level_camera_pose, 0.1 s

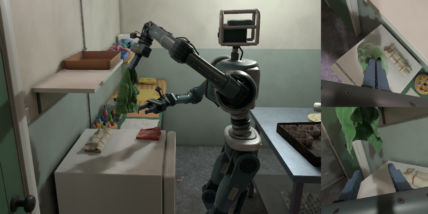R -94 550 1588, -74 7 -67, -67 0 74, 57. L -138 304 1506, -45 85 -28, -54 -1 84, 2. Base. Camera 773, 0 32 95, 100 0 0
R477638647426507433433500574057 L466576627455585472446499584002 B500500500

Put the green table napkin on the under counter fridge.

R471638645430506429429501570054 L466576627455585472446499584000
